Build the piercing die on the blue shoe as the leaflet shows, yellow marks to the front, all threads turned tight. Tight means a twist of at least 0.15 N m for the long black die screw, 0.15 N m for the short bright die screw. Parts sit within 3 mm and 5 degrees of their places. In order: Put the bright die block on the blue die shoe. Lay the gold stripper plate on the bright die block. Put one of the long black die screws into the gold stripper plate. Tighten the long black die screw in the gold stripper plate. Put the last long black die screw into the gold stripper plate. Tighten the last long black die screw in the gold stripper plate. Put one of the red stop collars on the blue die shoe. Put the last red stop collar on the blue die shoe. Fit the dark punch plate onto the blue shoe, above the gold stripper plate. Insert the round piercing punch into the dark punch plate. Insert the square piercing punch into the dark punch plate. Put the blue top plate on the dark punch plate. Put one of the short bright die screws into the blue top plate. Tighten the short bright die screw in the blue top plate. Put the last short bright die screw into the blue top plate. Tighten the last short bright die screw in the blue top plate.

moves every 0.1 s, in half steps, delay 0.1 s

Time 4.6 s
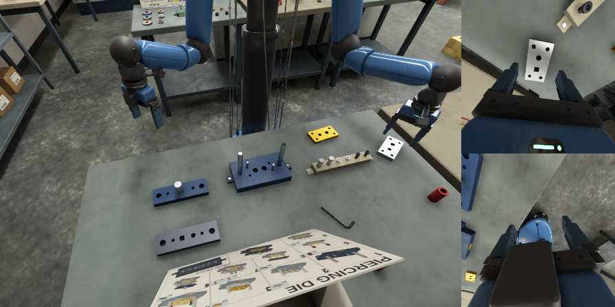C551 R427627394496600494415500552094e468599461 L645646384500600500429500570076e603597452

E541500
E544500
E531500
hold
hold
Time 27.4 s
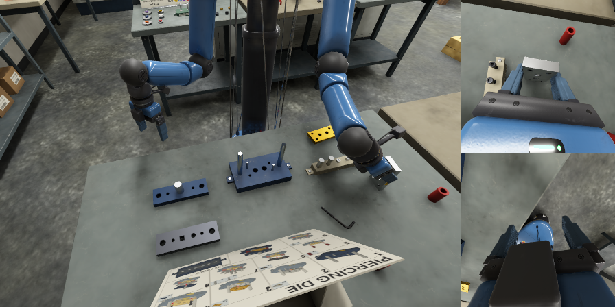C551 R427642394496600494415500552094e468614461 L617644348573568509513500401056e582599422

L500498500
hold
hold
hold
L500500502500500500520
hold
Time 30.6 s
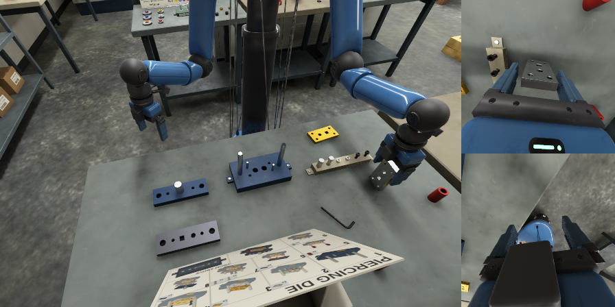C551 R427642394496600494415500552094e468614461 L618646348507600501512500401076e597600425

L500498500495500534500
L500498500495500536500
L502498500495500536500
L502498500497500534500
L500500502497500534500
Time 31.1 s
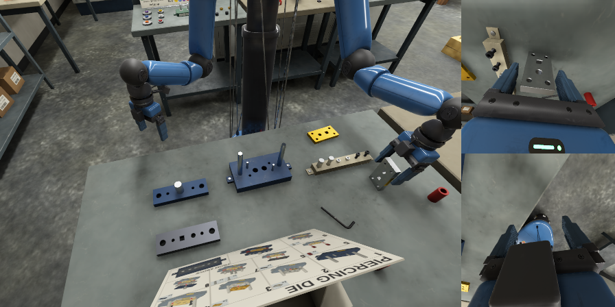C551 R427642394496600494415500552094e468614461 L618645348471596497512500401076e607598425

L500498500495500534500
L502498500495500534500
L502498502495500534500
L502496500495498534500
L502496500497498530500
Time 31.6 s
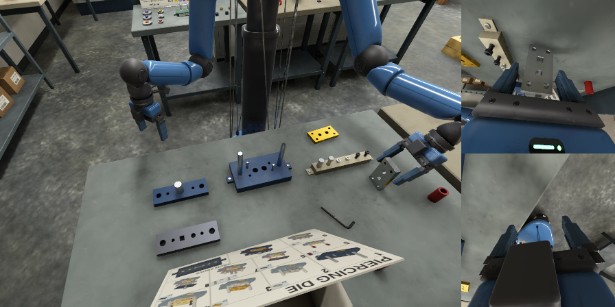C551 R427642394496600494415500552094e468614461 L618645348444582493512500401076e614595424

L502496500497500524500
L500498502498500516500
L500500500498500510500
L500500500
hold
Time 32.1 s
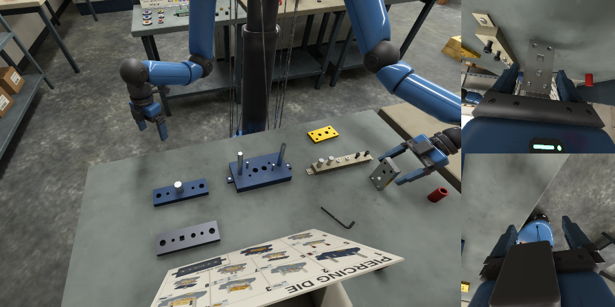C551 R427642394496600494415500552094e468614461 L619645348430571491513500401076e619591422

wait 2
L500500500500500500460
L500500500500500500460
L500498500500500500460
hold
L500500502500500500460
L500500502500500500460
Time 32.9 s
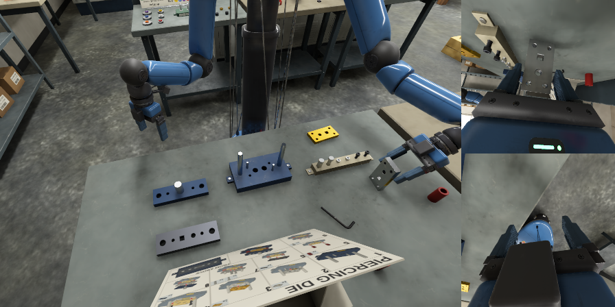C551 R427642394496600494415500552094e468614461 L619644348430571491513500401058e619591422

L500500502500500500490
L500500502500500500490
L500500502500500500490
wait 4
L498500502500500496500
L496500500502500492500
L490500500502502486500
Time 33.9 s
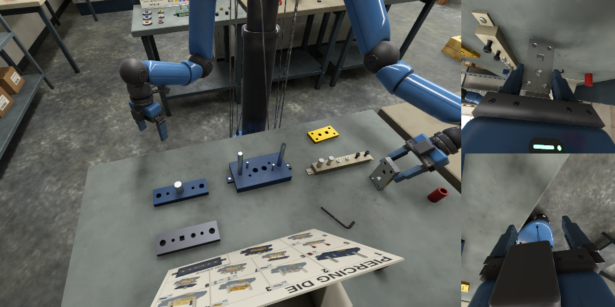C551 R427642394496600494415500552094e468614461 L618644348431572491513500401056e619592422

L486500500503502478500
L482500498503500472500
L480500499503500470500
L478502499503500470500
L478504499503500468500
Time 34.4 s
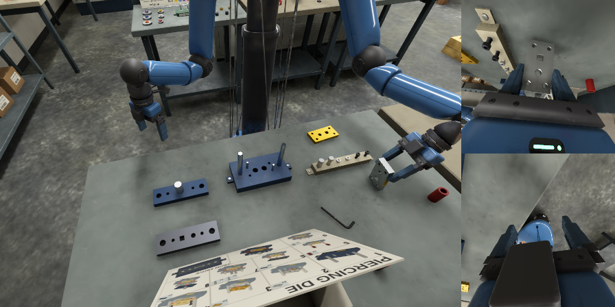C551 R427642394496600494415500552094e468614461 L615644348448585493513500401056e612596424

L480504499503500468500
L480506499503500470500
L480506497503500470500
L482508498503500470500
L482508498503500470500
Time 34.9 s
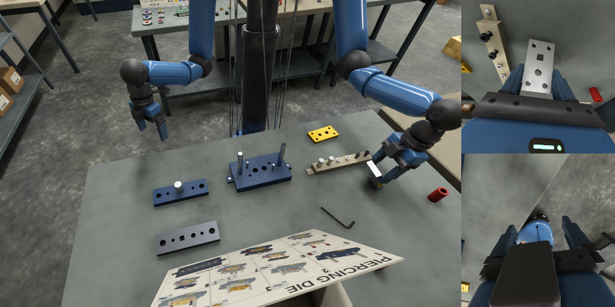C551 R427642394496600494415500552094e468614461 L609646347481598498513500401056e599600425

L482510498503500470500
L484510496503500470500
L484510498503500470500
L484510498503500468500
L484512498503500468500
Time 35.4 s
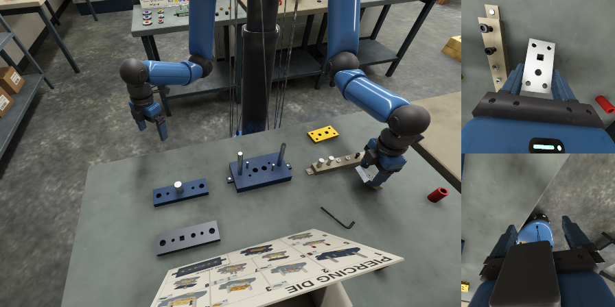C551 R427642394496600494415500552094e468614461 L604649347513599502513500401056e590601425

L486512498503500470500
L486512498501500470500
L488512498501500470500
L488512498503500470500
L490510498503500470500
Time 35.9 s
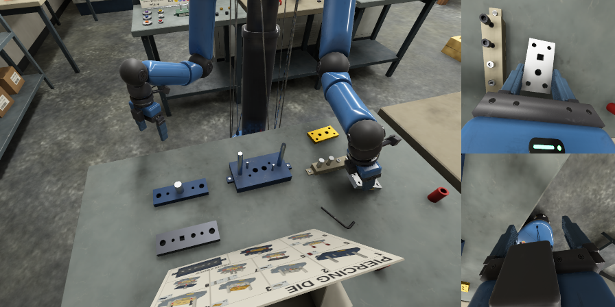C551 R427642394496600494415500552094e468614461 L601653346540591505512500401056e583599423

L490510498503500472500
L492510498503500472500
L492510500501500474500
L494508500501500480500
L496506500502500484500
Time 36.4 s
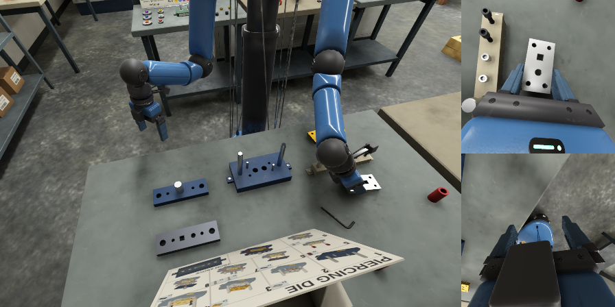C551 R427642394496600494415500552094e468614461 L599658346564577508513500401056e576594418

L498502500502500490500
L498500502500500494500
hold
L498498502500500498500
hold
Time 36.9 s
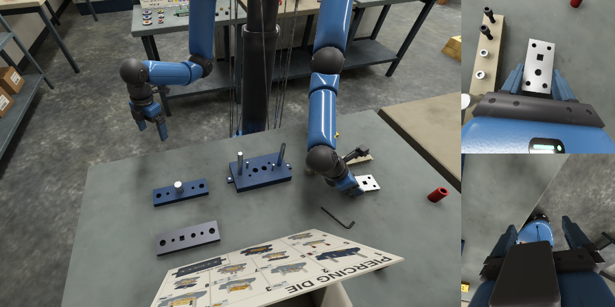C551 R427642394496600494415500552094e468614461 L599659346570571509512500401056e574591414

hold
L500500502500500500520
hold
hold
hold
hold
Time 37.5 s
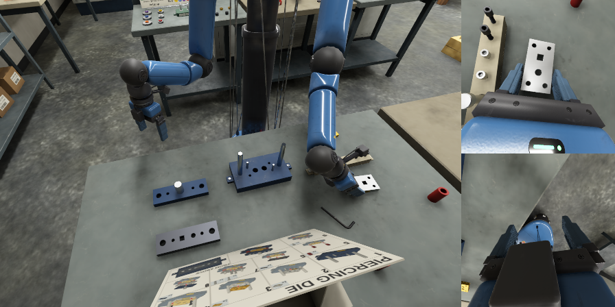C551 R427642394496600494415500552094e468614461 L599659346570571509512501401067e574590414

hold
hold
hold
L502500500498500502500
L502500500498500506500
L504500502498500514500
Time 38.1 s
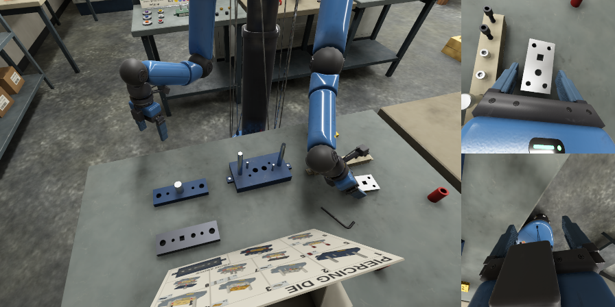C551 R427642394496600494415500552094e468614461 L599659346569572508512500401076e574592415

L504500502499500522500
L506500502497500528500
L508500500495500534500
L508502500497500536500
L506502502497500534500
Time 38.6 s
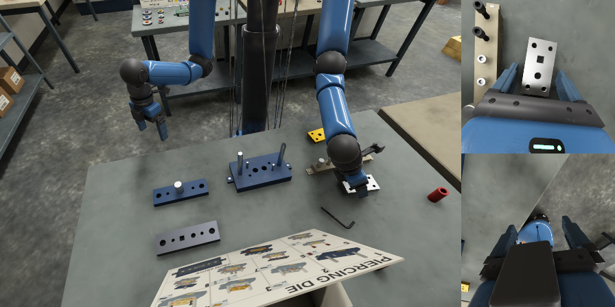C551 R427642394496600494415500552094e468614461 L600659346549587506512500401076e580597421

L506502502495500534500
L506502502495500534500
L506502500497500534500
L506504500497500534500
L506504502497500530500
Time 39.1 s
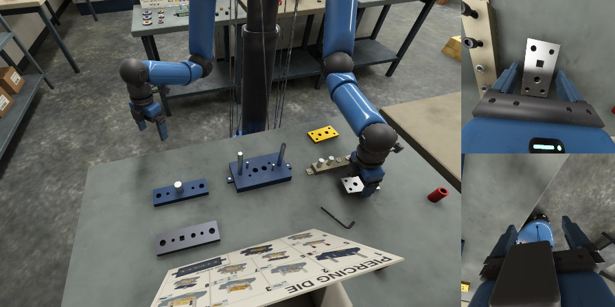C551 R427642394496600494415500552094e468614461 L602660346518598502512500401076e588600425

L504502502497500524500
L502500500496500516500
L500500500498500510500
L500500500
hold
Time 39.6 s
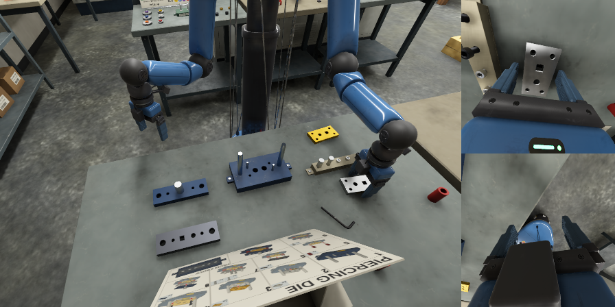C551 R427642394496600494415500552094e468614461 L603661346500600500512500401076e593601426

L500500500
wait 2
L500500500500500500460
L500500500500500500460
L500498500500500500460
hold
L500500500500500500460
L500500500500500500490
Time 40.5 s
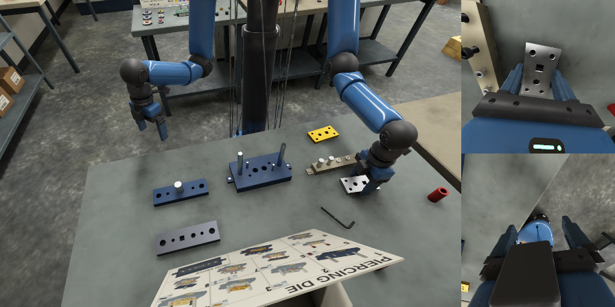C551 R427642394496600494415500552094e468614461 L602661346500600500512500401056e593601426

L500500500500500500490
L500500500500500500490
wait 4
L500494500
L500486500
L500468500
L500448500
L498428500498498500500
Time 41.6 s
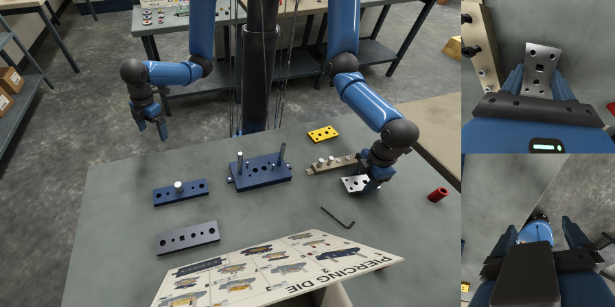C551 R427642393496600494415500552094e468614461 L603657346500600500512500401056e593601426

L494420500500494500500
L484428500500482500500
L472440497500470500500
L458452495500454500500
L448462495500442500500
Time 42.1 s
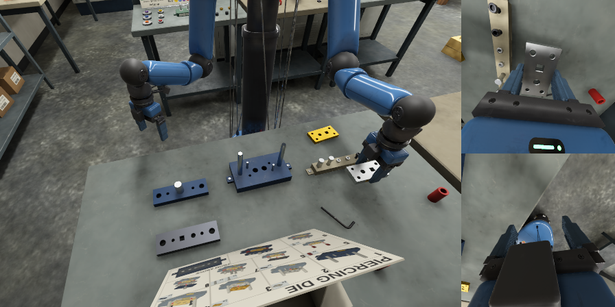C551 R427642394496600494415500552094e468614461 L598639346501600500530500405056e591599423

L442470497500436500500
L440472500498434500500
L440472502498434500500
L440472502496432502500
L440472500492432504500
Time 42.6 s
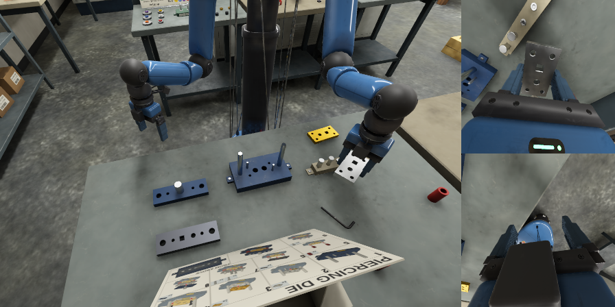C551 R427642394496600494415500552094e468614461 L583633345501600500576499435056e585598422

L438472502490434504500
L438472506490434506500
L440472506490432508500
L440472508492432510500
L440474510492434510500
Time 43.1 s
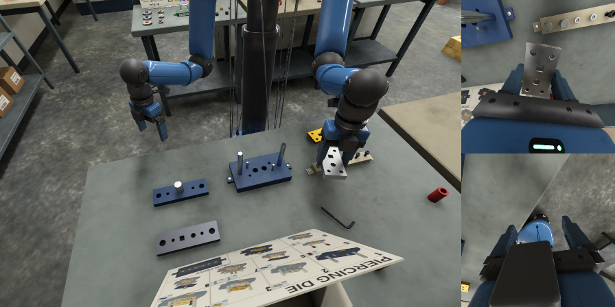C551 R427642394496600494415500552094e468614461 L565626345499600491600501501056e577599424

L440478512494434510500
L440480512496434512500
L440484514498434514500
L442488517500434514500
L442492519502434512500
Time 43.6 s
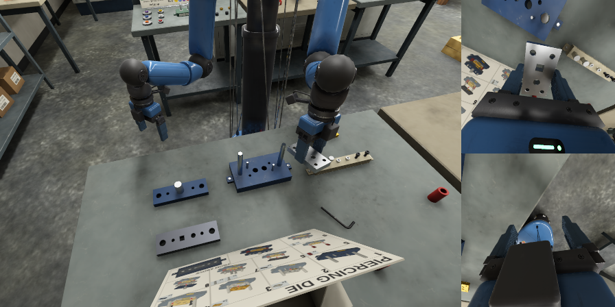C551 R427642394496600494415500552094e468614461 L550622348496599486582511556056e572599425

L442494519504434512500
L443496521504434512500
L445496523504434512500
L445496525504434512500
L447494525504436510500
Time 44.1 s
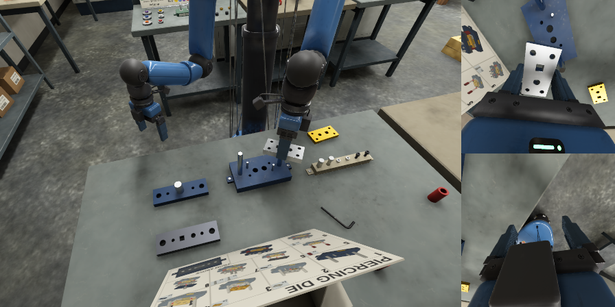C551 R427642394496600494415500552094e468614461 L534622353495599487531514594056e566599427

L451494525504442510500
L459494521504450508500
L472496515504464506500
L484494510502478504500
L494494506
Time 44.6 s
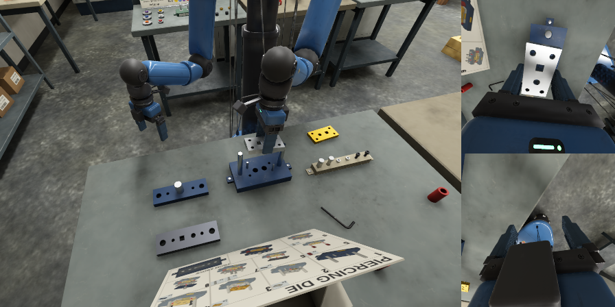C551 R427642394496600494415500552094e468614461 L521622359494599488481511598056e561598429

hold
hold
L500496502
L500500502
L502512504506500496500
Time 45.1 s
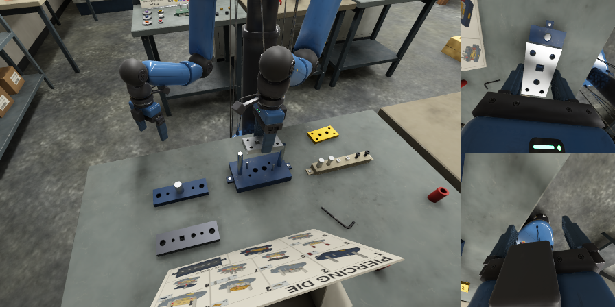C551 R427642394496600494415500552094e468614461 L520622359493599488477510597056e560599430

L502528504512498494500
L502546504514498492500
L502558504516500492500
L502558504510502494500
L502550502
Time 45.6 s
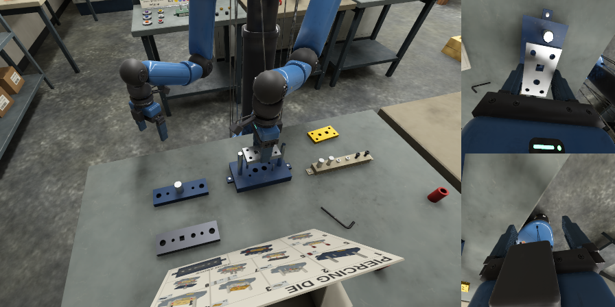C551 R427642394496600494415500552094e468614461 L521635360500600500477500597056e559597428

L502536504
L500518504
L500504502
L500498500
L500496500
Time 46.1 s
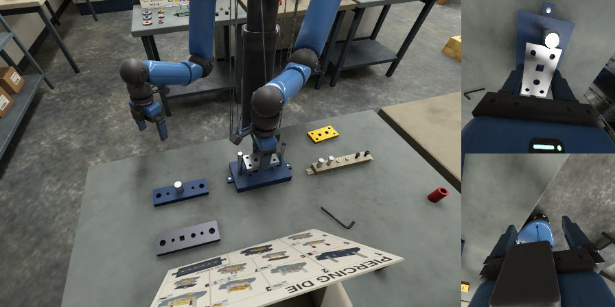C551 R427642394496600494415500552094e468614461 L521643360501600500477500597056e560598429

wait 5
L500494502
hold
hold
L502496502
L502498502500498502500
L500502502
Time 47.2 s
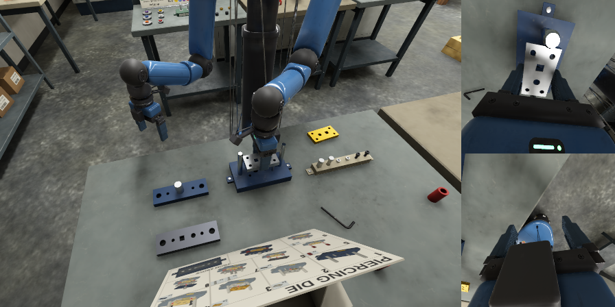C551 R427642394496600494415500552094e468614461 L521643361501600500477500597056e560598429

L500506504
L500512504
L500516502
L500520502
L500528502
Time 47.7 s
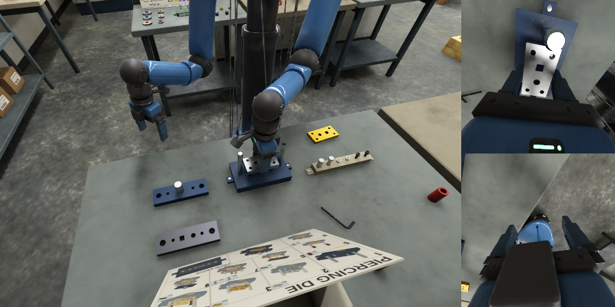C551 R427642394496600494415500552094e468614461 L521648361500600500477500597056e561599430

L500526502
L500520502
L500510502
L500502502
L500500502
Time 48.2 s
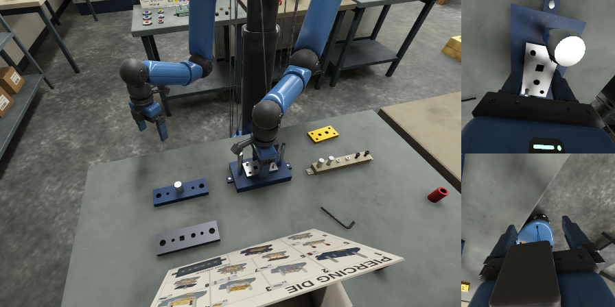C551 R427642394496600494415500552094e468614461 L521654361499600500477500597056e561599430

hold
hold
L500500502500498500514
L500498502
hold
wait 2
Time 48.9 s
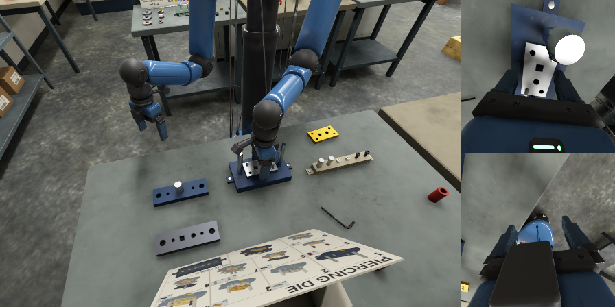C551 R427642394496600494415500552094e468614461 L521654361499600500476500597070e561600430

hold
hold
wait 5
L500490500500500500506
L500478500
L500458500
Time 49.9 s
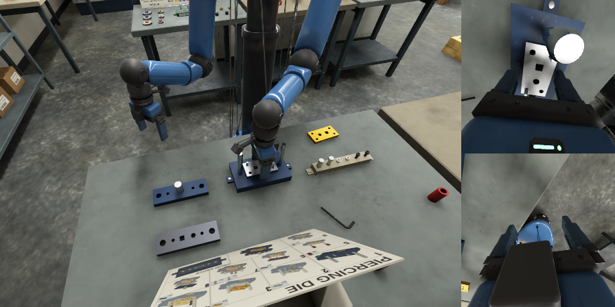C551 R427642394496600494415500552094e468614461 L521652361499600500476500597071e561599430

L500440500
L500424500
L500416500498500500500
L508420500492500504500
L518428502484500508500
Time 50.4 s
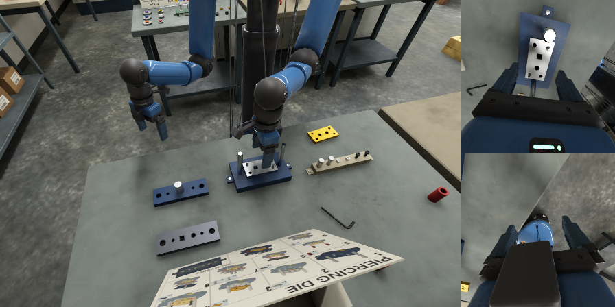C551 R427642394496600494415500552094e468614461 L521635361499600499476501597076e560598429

L540446507478498511500
L562466512478498511500
L583484522480496507500
L595496528482496504500
L597502536486496502500
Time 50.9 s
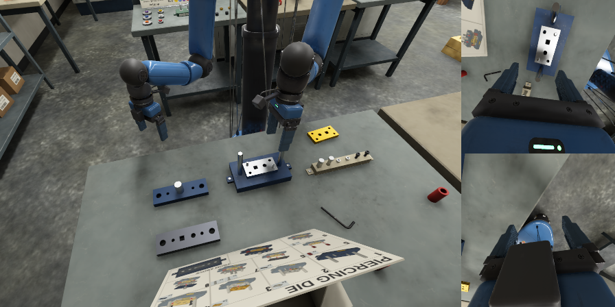C551 R427642394496600494415500552094e468614461 L534622363491598480474517595076e569606437

L595506540490494498500
L591518546496494496500
L587528552502496494500
L581538556508496494500
L578546560512494494500
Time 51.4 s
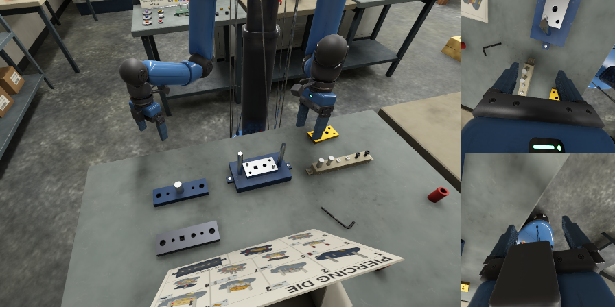C551 R427642394496600494415500552094e468614461 L560626375492596473470524592076e582614456

L574550564514494494500
L570550568516496494500
L562550570516496494500
L556550571518496496500
L546550561518496498500
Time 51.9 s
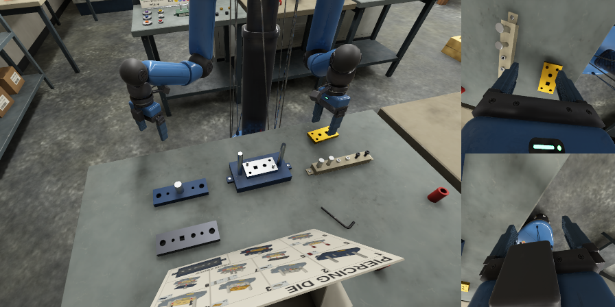C551 R427642394496600494415500552094e468614461 L580639393498599485467513593076e587617474

L533548549518496498500
L519540532514498498500
L508530516510500500500
L504518506
hold
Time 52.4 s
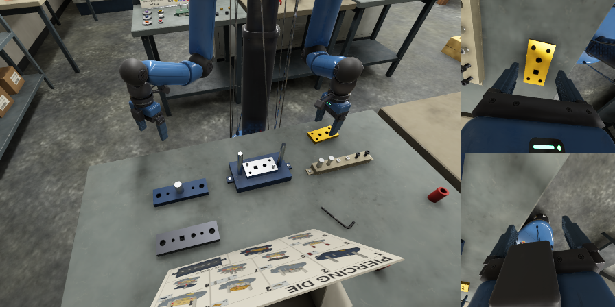C551 R427642394496600494415500552094e468614461 L588651405499600499465500594076e587617482

L500500500
hold
hold
L500504498
L500510498
L500518498500502498500
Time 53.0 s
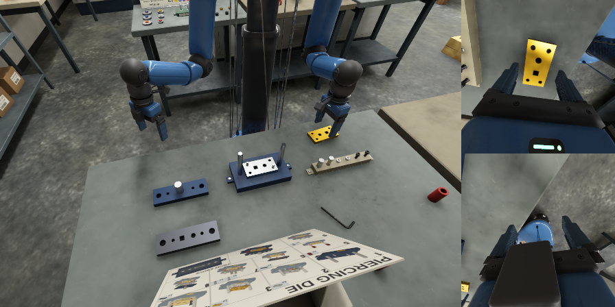C551 R427642394496600494415500552094e468614461 L588653405500600500465500594076e587617482

L502526498
L502530498500502500500
L502530500
L500522500
L500512500
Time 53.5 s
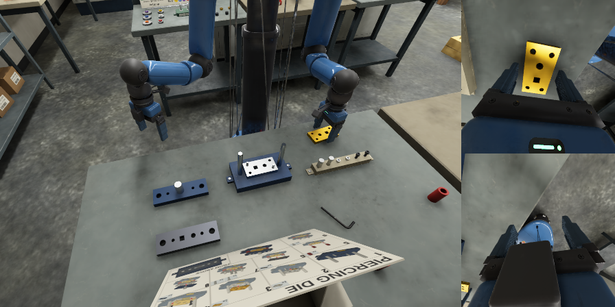C551 R427642394496600494415500552094e468614461 L589660405500600500466500594076e587616483

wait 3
L500500500500500500460
L500500500500500500460
L500500500500500500460
hold
L500498500500500500460
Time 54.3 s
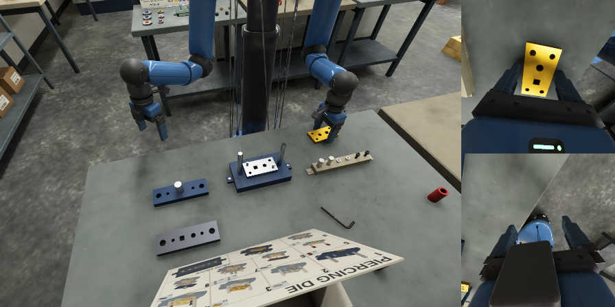C551 R427642394496600494415500552094e468614461 L589661404500600500466500594058e587616483

L500498500500500500490
L500498500500500500490
L500498500500500500490
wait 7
L500494500
L500486500
L498472498500504500500
L496460494500510500500
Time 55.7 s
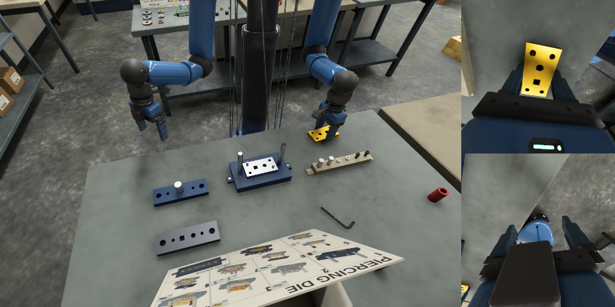C551 R427642394496600494415500552094e468614461 L589659404500600500467500594056e587616483

L490450486498522500500
L483448476496536500500
L477452467492550498500
L471456459488560498500
L467458455488564496500
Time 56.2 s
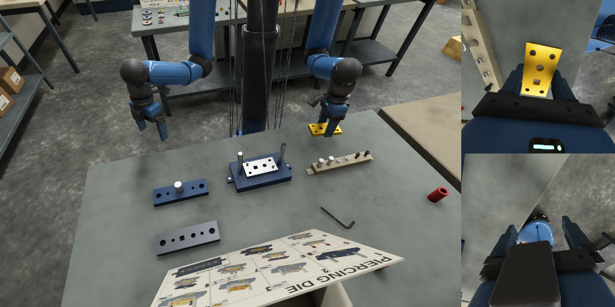C551 R427642394496600494415500552094e468614461 L584647398500600495500505600056e587617477

L465458457486564496500
L463458457486564496500
L461458459486566494500
L459460461488566492500
L459460461488564490500
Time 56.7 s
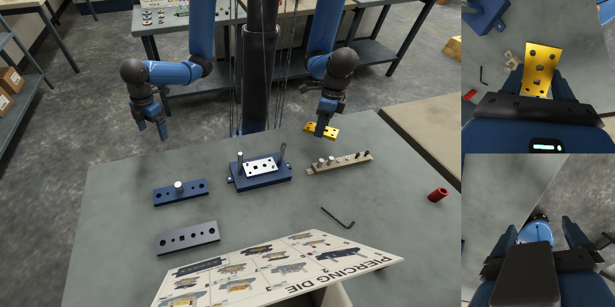C551 R427642394496600494415500552094e468614461 L573636385497598482564515575056e586616465

L457458461486564490500
L455458463484564490500
L453458465486564490500
L451460465488564488500
L449466467490564486500
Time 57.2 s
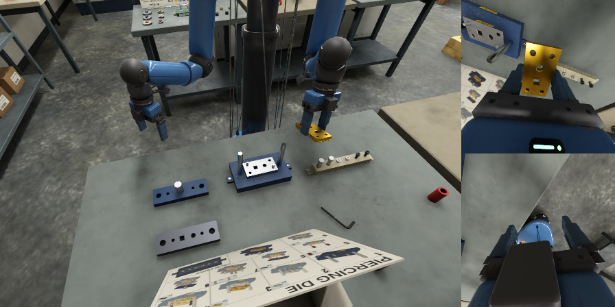C551 R427642394496600494415500552094e468614461 L560625374493596473597513521056e581614454

L449474471494564484500
L447482473496564484500
L445490475496564486500
L445494477498562486500
L445496479500562484500
